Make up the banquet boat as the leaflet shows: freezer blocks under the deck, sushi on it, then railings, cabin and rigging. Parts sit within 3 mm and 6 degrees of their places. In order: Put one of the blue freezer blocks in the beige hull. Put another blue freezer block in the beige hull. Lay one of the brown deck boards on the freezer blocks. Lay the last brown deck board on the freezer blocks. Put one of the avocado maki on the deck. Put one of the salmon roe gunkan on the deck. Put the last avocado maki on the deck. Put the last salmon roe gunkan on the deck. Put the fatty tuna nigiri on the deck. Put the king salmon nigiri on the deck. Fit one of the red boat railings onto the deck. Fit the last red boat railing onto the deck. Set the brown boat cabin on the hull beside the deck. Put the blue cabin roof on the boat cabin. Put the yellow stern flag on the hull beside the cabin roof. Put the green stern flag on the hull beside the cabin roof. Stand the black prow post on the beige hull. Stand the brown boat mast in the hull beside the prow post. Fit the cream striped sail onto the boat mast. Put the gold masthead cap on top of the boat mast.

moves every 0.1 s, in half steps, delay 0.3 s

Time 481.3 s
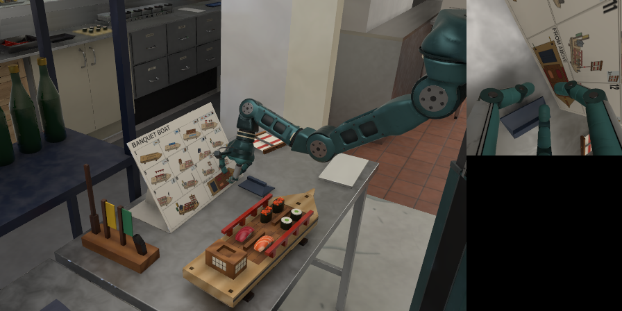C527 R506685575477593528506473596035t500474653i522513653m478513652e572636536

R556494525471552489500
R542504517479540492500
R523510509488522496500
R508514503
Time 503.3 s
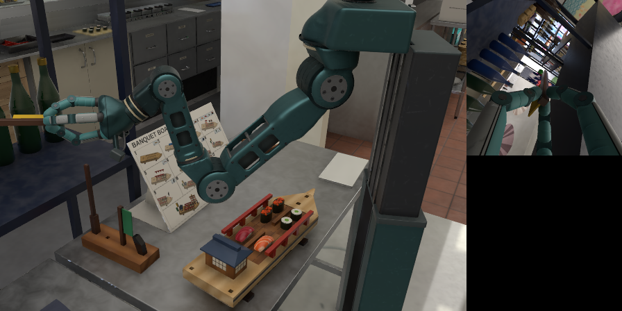C527 R411586454405496469507401491009t500487651i511506652m489507652e493633475

R502464501e502462501
R500458500e500458500
R500456500e498456499
R500462500e500460500
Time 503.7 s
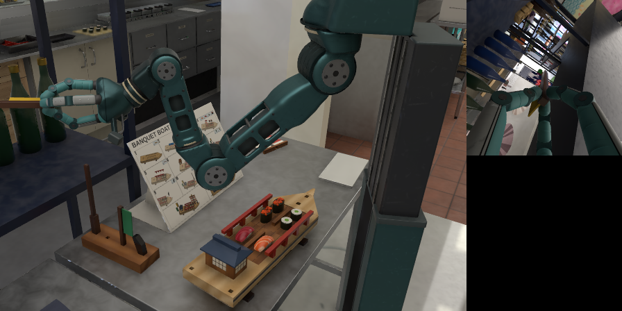C527 R412578454405496469507401491009t500487651i511506652m489506652e492624475

R500462500e500462500
R500462500e500460500
R500460500e500460500
R500462500e500460500
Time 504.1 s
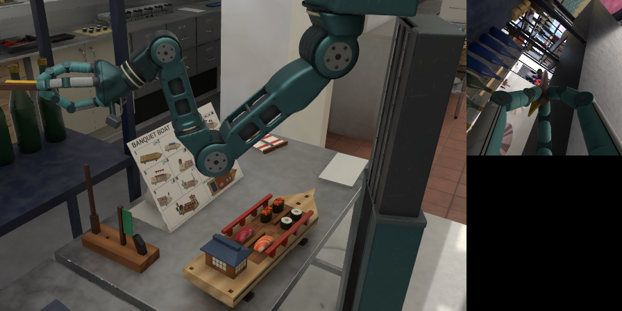C527 R412569454405496469507401491009t500487651i511506652m489506652e492615475

R500462500e500460500
R500462500e502462501
R500462500e502462501
R502468501e504464500
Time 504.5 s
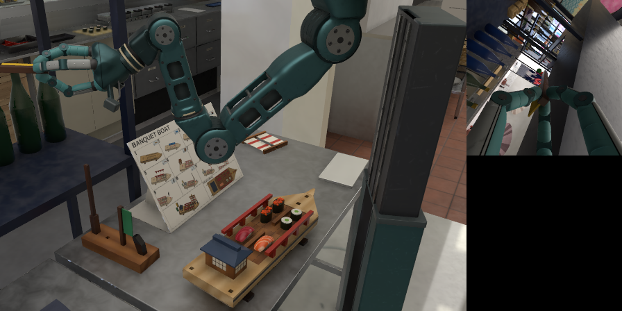C527 R411560454405496469507401491009t500487651i511506652m489506652e492607475

R502478501e508474502
R500490500e506486501
hold
hold
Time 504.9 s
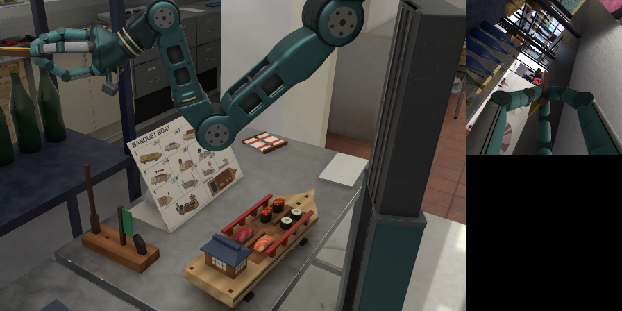C527 R412553454405496469507401491009t500487651i511506652m489506652e493599475

R506508501508498502500
R519522502519496502500
R536546504533490505500
R553566505548486505500
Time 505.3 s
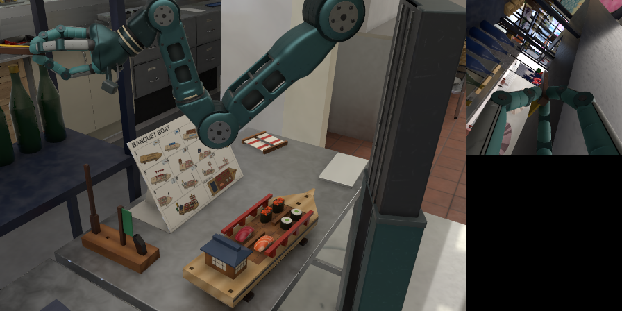C527 R412552454405496469507401490009t500487651i511506652m489506652e494597475

R568582506561482503500
R575590505567478499500
R577594506570476494500i484492491
R574594507569474491500i484492491
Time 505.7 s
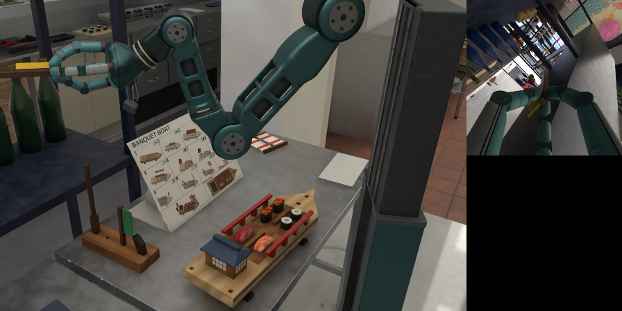C527 R421564455408504461512408463009t500487651i511506652m489506652e501604476

R573592506568472488500i484492491
R571590505565470485500i484492491
R564584504563468484500i484492491m517489488
R561582503562466481500i484493491
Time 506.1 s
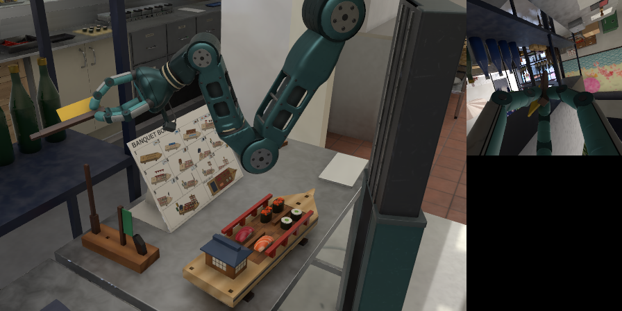C527 R438585456417531453519437425009t500487651i511506652m489506652e517614478

R556580503559466479500i484493491
R554578504557464479500i484493491m517490489
R549576504555462478500i484493491
R547574503554462475500i484493491
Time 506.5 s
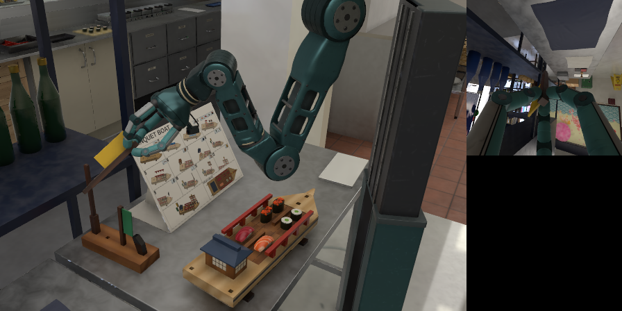C527 R452605457435562457534474410009t500487651i511506652m489506652e529619479

R546572502552462474500i484493491
R544572501548462474500i484493491
R543570503546462473500i484493491
R543568503544462472500i484493491
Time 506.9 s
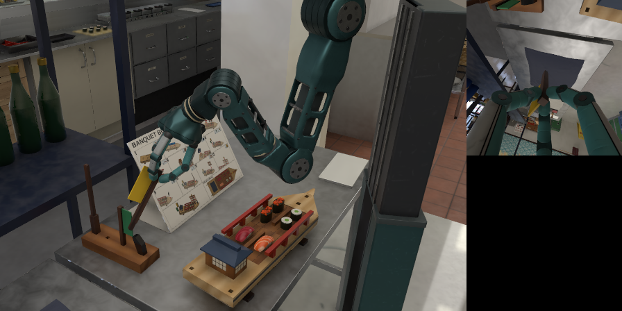C527 R464622459458587473557503418009t500487651i511506652m489506652e537621479

R540566504541462471500i484493491
R536566504535466473500i484493491
R528558502525476481500i484493491
R519546502517486488500i484493491
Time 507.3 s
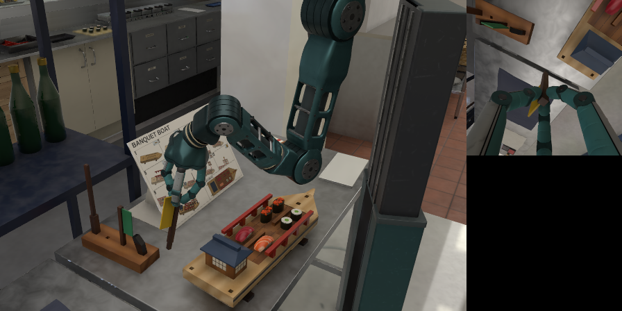C527 R474638460482598497580513441009t500487651i511506652m489506652e543622480

R510530503507492495500i484493491
R503516499i484493491m517489489
R500508500i484493491
Ri484493491
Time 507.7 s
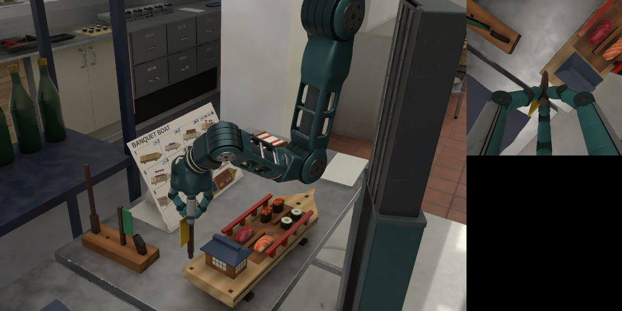C527 R480650461495599514590511458009t500487651i511506652m489506652e546623481

Ri484493491
Ri484493491
R500500500498502499500i484493491
R499502502492508498500i484493491
R498506504486514498500i484493491
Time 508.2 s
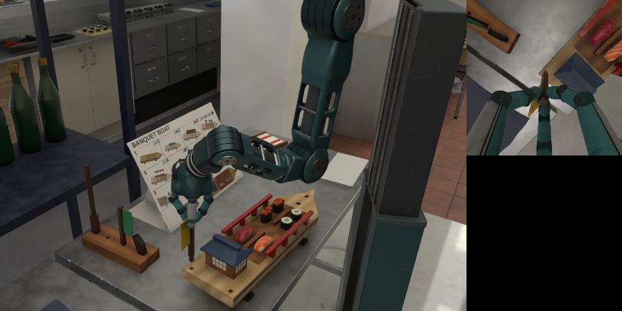C527 R480651461494599513590510458009t500487651i511506652m489506652e547623482

R498506504487510498500i484493491
Ri484493491
Ri484493491
Ri484493491
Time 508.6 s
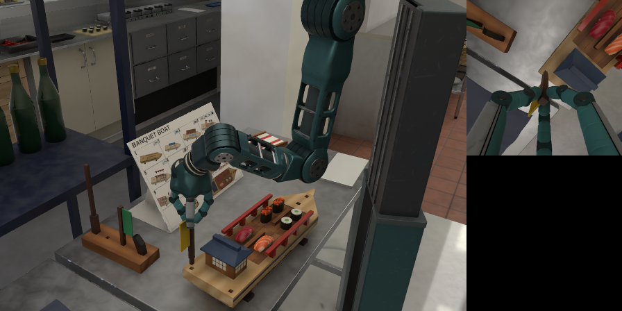C527 R480652461496600506587506452009t500487651i511506652m489506652e547623483

Ri484493491
Ri484493491m517489489
Ri484493491m517489489
Ri484493491m517489489
R500502500i484493491m517489489
R500506500i484493491m517489489
R500508500i484493491m517489489
R500506500i484493491m517489489
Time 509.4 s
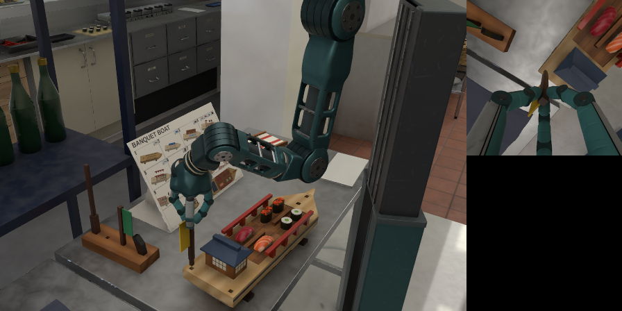C527 R480652461496600505587506451009t500487651i511506652m489506652e547623483

R500506500i484493491m517489489
R502510501i484493491m517489489
R502510501i484493491m517489489
R502510501i484493491m517489489
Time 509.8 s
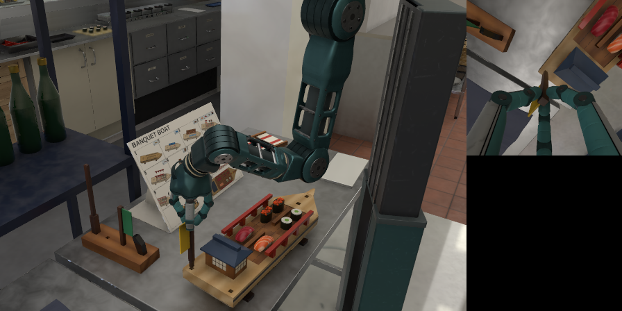C527 R480654461496600505587506451009t500487651i511506652m489506652e548623483

R499510502i484493491m517489489
R499510502i484493491m517489489
R502510501i484493491m517489489
R502512501i484493491m517489489
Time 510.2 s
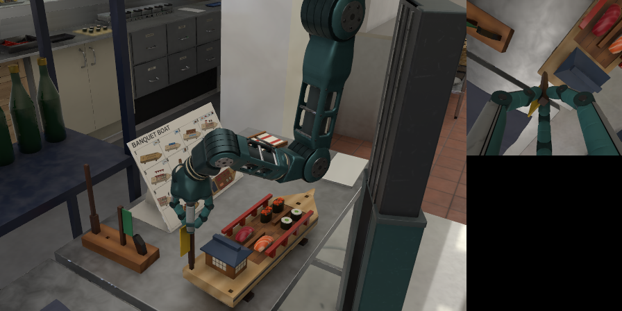C527 R480656461496600505587506451009t500487651i511506652m489506652e549623484

R500510500i484493491m517489489
R500506500i484493491m517489489
Ri484493491m517489489
Ri484493491m517489489
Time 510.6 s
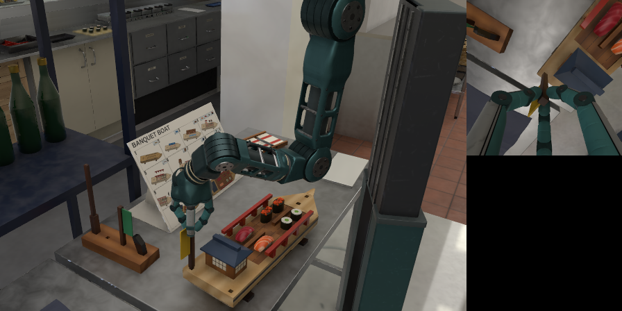C527 R480658461496600505587506451009t500487651i511506652m489506652e549623484

Ri484493491m517489489
Rt500508497i488495494m513492492
Rt500503499i496498498m505497498
Rt500499500i501500500m499500500
hold
Rt500498499i501501499m499501499
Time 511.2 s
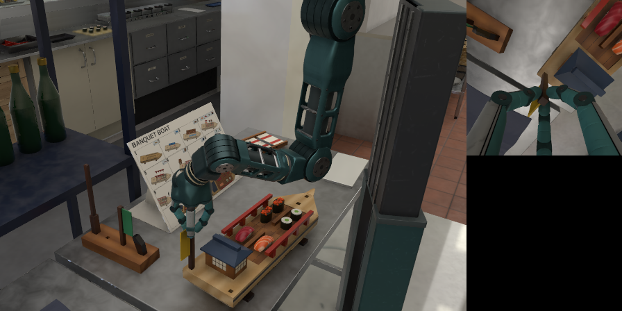C527 R480659461496600505587506451010t500486652i511506652m489506652e550623484

Rt500498499i502501499m498501499
Rt500494500i506503500m494503500
Rt500493501i506504500m493504500
Rt500496501m495503500
hold
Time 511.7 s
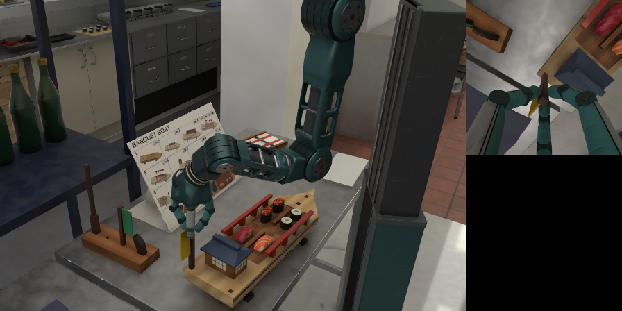C527 R480659461496600505587506451015t500484651i513508652m487508652e550623484

Rt500499500
hold
hold
R500490500i501501500m499500500
